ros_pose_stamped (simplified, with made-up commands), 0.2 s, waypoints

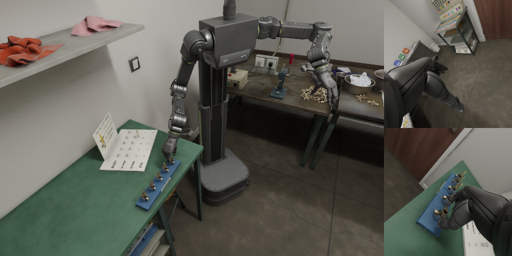R 308 -490 70, -6 -8 -100, 62 -79 2, 26, tips 12 12 105, 13 66 105, 5 36 62, -8 34 55, -18 33 50. L 524 221 316, 0 0 -100, -100 0 0, 81, tips 13 10 103, 18 -89 104, 3 -90 105, -11 -90 102, -24 -88 86. Base. Camera 1047 -675 880, -71 30 -64, 44 90 -6
right_pose: {position: {x: 0.3076, y: -0.4902, z: 0.0697}, orientation: {x: 0.944, y: 0.325, z: -0.041, w: 0.027}}
right_gripper: {position: 0.0262}
right_thumb: {thumb_x: 0.0122, thumb_y: 0.0124, thumb_z: 0.1047}
right_index: {index_x: 0.0126, index_y: 0.0661, index_z: 0.1055}
right_middle: {middle_x: 0.0055, middle_y: 0.0364, middle_z: 0.0622}
right_ring: {ring_x: -0.0082, ring_y: 0.0339, ring_z: 0.0552}
right_little: {little_x: -0.0180, little_y: 0.0325, little_z: 0.0500}
left_pose: {position: {x: 0.5235, y: 0.2212, z: 0.3157}, orientation: {x: 0.707, y: -0.707, z: 0.000, w: 0.001}}
left_gripper: {position: 0.0806}
left_thumb: {thumb_x: 0.0126, thumb_y: 0.0103, thumb_z: 0.1033}
left_index: {index_x: 0.0177, index_y: -0.0890, index_z: 0.1043}
left_middle: {middle_x: 0.0033, middle_y: -0.0895, middle_z: 0.1053}
left_ring: {ring_x: -0.0105, ring_y: -0.0901, ring_z: 0.1021}
left_little: {little_x: -0.0237, little_y: -0.0879, little_z: 0.0857}
base: {forward: 0.0000, left: 0.0000, turn_left: 0.000}

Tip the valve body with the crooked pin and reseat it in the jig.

right_pose: {position: {x: 0.3074, y: -0.4902, z: 0.0692}, orientation: {x: 0.944, y: 0.325, z: -0.041, w: 0.027}}
right_gripper: {position: 0.0261}
right_thumb: {thumb_x: 0.0122, thumb_y: 0.0122, thumb_z: 0.1047}
right_index: {index_x: 0.0126, index_y: 0.0655, index_z: 0.1055}
right_ring: {ring_x: -0.0082, ring_y: 0.0338, ring_z: 0.0552}
right_little: {little_x: -0.0176, little_y: 0.0326, little_z: 0.0496}
left_pose: {position: {x: 0.5235, y: 0.2210, z: 0.3158}, orientation: {x: 0.707, y: -0.707, z: 0.000, w: 0.001}}
base: {forward: 0.0001, left: 0.0001, turn_left: 0.001}
